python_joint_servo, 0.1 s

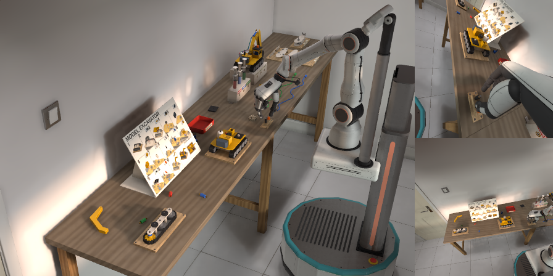R joints 23 -3 131 33 56 -115, 476 -36 69, -1 -1 -100, 70 71 -1, 19, tips 21 38 176, 21 94 178, 9 62 105, -14 57 94, -30 55 85. Torso joints 426. Base. Camera -134 2365 1447, 31 -79 -53, -93 -37 0
arm.servo_j([0.401, -0.051, 2.281, 0.567, 0.983, -2.001])
arm.gripper.move(0.019)
arm.move_thumb(0.021, 0.038, 0.176)
arm.move_index(0.021, 0.094, 0.178)
arm.move_middle(0.009, 0.062, 0.105)
arm.move_ring(-0.014, 0.057, 0.094)
arm.move_little(-0.030, 0.055, 0.085)
torso.move(0.426)
base.move(0.000, 0.000, 0.000)

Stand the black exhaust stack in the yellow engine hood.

arm.servo_j([0.400, -0.023, 2.303, 0.621, 0.940, -2.044])
arm.move_middle(0.009, 0.061, 0.105)
